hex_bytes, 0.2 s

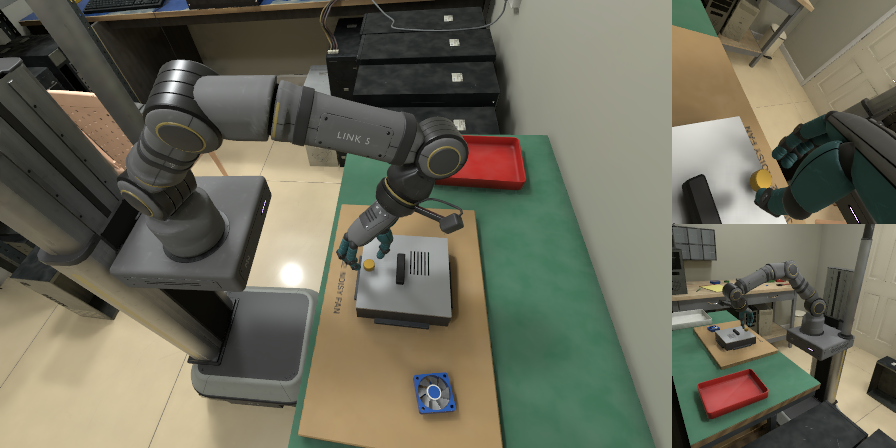R 1 481 295, -1 100 0, -95 -1 -30, 31, tips 13 17 104, 20 61 106, 5 62 105. Base. Camera 574, -9 79 61, 99 11 0

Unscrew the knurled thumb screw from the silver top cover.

7FF7F88798057F88E49B3800800800800800800800800800800800800
